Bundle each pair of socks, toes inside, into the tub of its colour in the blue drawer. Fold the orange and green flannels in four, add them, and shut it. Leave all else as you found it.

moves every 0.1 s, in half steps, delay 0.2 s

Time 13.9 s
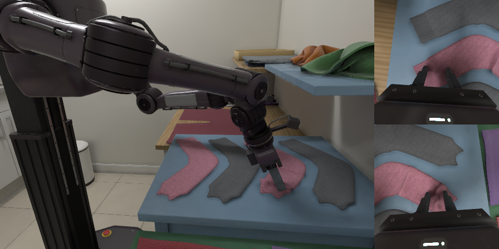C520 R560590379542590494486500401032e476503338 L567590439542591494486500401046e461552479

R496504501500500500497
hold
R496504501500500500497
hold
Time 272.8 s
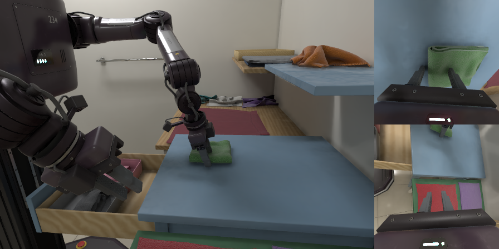C520 R475560336551578536586450488024e372488282 L516589417529595516513480597060e477484466

hold
hold
L499500504502500500494
L499500504506500499500
L499500506510500499500
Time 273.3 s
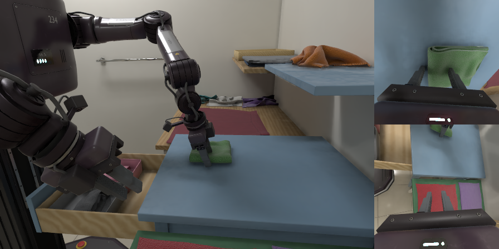C520 R475560336551578536586450488024e372488282 L516589417529595516513480597060e477484466

L499500508512500498500
L499502510514500498494
L499502510514500498500
L499502510514500498494
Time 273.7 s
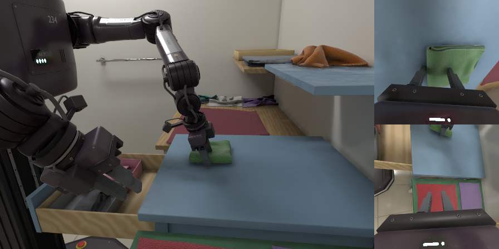C520 R475560335551578536586450488024e372488282 L516588418529593523513473595050e476484462

L500504514516500498500
L500502512514500498494
L500502514512500498500
L499502510508500499494
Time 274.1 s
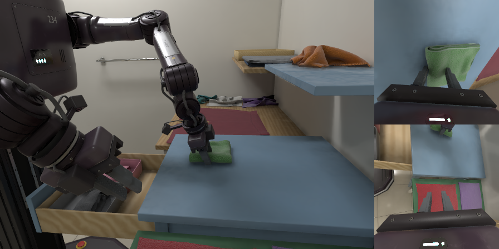C520 R475560335551578536586450488024e372488282 L516588419531590532513463592039e476485456

L499502510508500499500
L499500506504500499494
L499500506
L498498502500500500494
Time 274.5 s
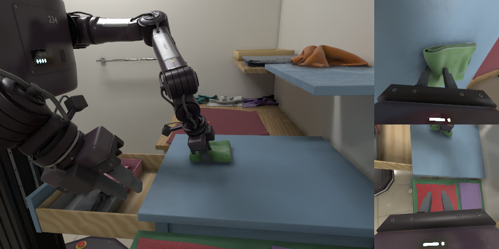C520 R475560336551578536586450488024e373488282 L516588420531588536512458590027e475486452

hold
L498498500500500498494
R498496502 L498496500
R498486502e506486499 L498488500500500500494e499486492
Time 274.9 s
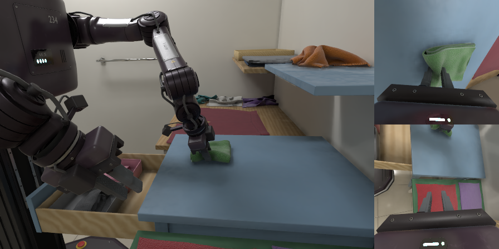C520 R475560336551578536586450488024e372488282 L517588420531588537512458590017e475486452

R498470502e506470499 L498472500e499470492
R498456502e504460499 L498456502498500500496e500460498
R496448503e504458499 L498448502e500456500
R496450503e504456499 L498450502500500500496e500458498
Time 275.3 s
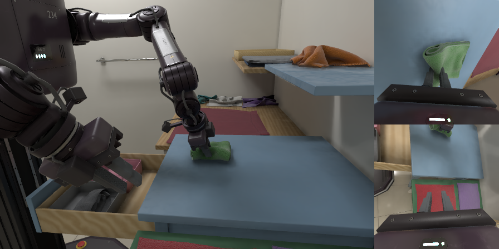C520 R475556335551578536586450488024e372485282 L517584420531588537512458590013e475483451

R498454502e506456499 L498454502500500500504e499460494
R500460502e508456499 L498460502e499462494
R500472502e510458499 L498472502e499470492
hold
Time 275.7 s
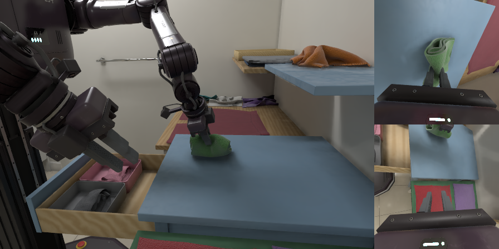C520 R475545336551578536586450488024e372476283 L517573420531588536513458590012e475472452

hold
L498498502
hold
R496496503
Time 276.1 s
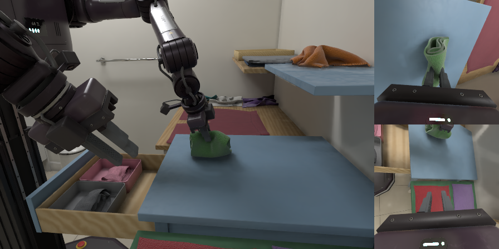C520 R475543336551578536586450488024e373471282 L517571420531588536513458590012e475468452

hold
E501505
E507523
E514546
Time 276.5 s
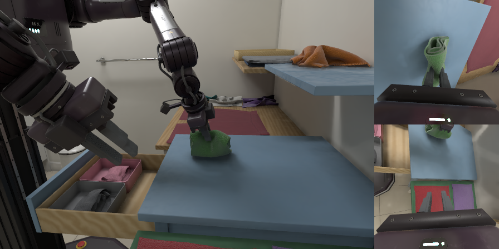C520 R475543336551578536586450488024e372471282 L517571420531588536513458590012e475468452

E518559
E516550
hold
hold
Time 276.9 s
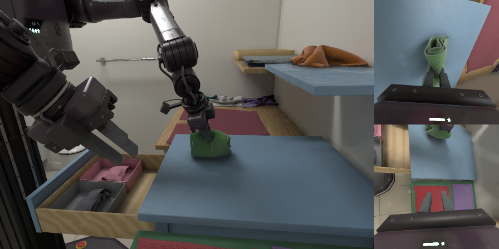C520 R475543336551578536586450488024e372471282 L517571420531588536513458590012e475468452

hold
hold
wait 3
L498492502
L498484502498500500500
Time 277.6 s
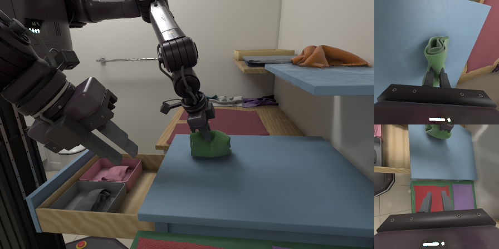C520 R475543336551578536586450488024e372471282 L517571420531588536513458590012e475468452

L496474504496500500500
L496466506494500500500
L496462506494498500500
L494462508494498500500
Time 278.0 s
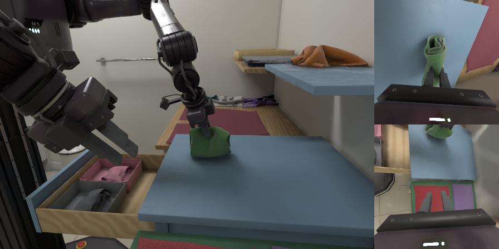C520 R475543335551578536586450488024e372471282 L516567420531589535513460591012e475466454

L495462510492500500500e499464526
L493462512492500500500e497456522
L485460515492500502500e496458530
L475460517492500502500e496468540
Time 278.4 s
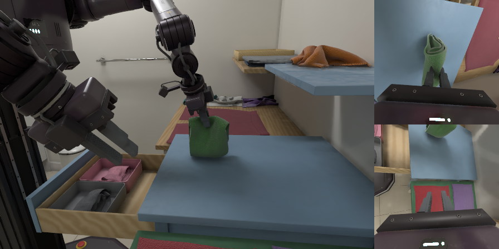C520 R475543336551578536586450488024e372471283 L516559422531590530512465593012e476459460

R498498502 L465464522492500500500e494468542
L457470524492500500500e490460537
L453482523492502502500e490468535
L449492521494502502500
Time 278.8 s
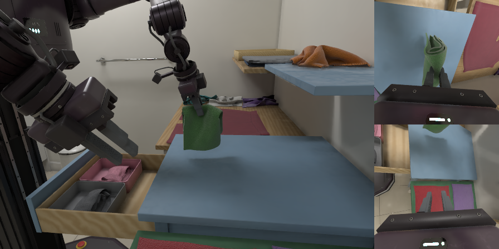C520 R475543336551578536586450488024e372471282 L510551425530592525513470595012e475450469

L445498521494504502500
L443498521494504500500
L439500519494504500500
L437500520494506502500
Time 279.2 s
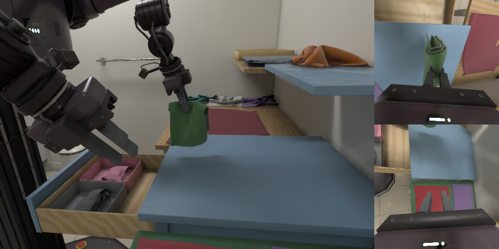C520 R475543335551578536586450488024e372471282 L499549430530593520516475596012e473445477

L439498519494506502500
L441500517496506500500e493494520
L443504517496508498500e495496514
L441506515496510500500e495498514
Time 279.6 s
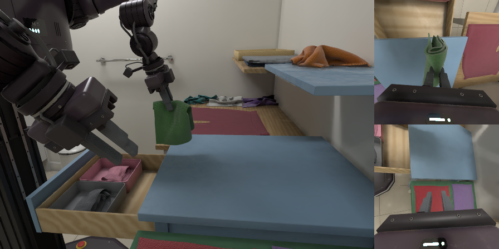C520 R475543336551578536586450488024e372471282 L485549434530594515520479596012e471445485

L441510515498510500500e501506510
L445512517498510498500e502510504
L451514517496510498500
L457518516496510500500
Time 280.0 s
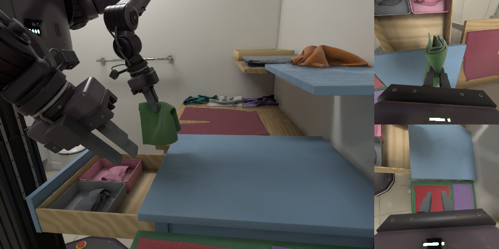C520 R475543335551578536586450488024e372471282 L473551437532594511526480595012e470444487

L465518518496510500500
L475518519496512498500e498526528
L483522521496512498500e496530530
L485524523496510496500e494530536
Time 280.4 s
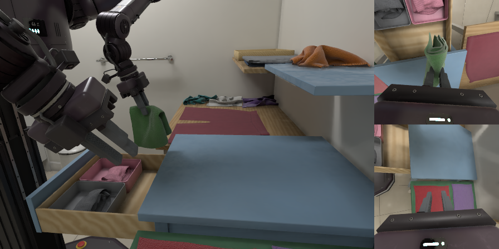C520 R475543335551578536586450488024e372471282 L464555440533594506533483593012e471447489

L487526523496510496500e489540549
L489530521496512498500e481548561
L491532521496512498500e472552572
L493532520496510498500e462552576
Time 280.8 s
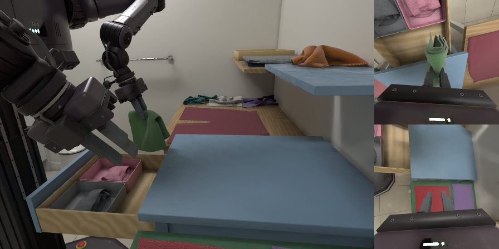C520 R475543335551578536586450488024e372471282 L462561445535594501540484590012e469455497

L493524516496508498500e465540562
Re506496500 L495514510e474524541
Le487512521
L500500500
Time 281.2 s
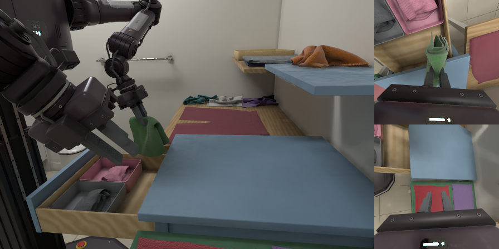C520 R475543336551578536586450488024e372472283 L461567449536593496546486588012e463465511

hold
hold
hold
hold
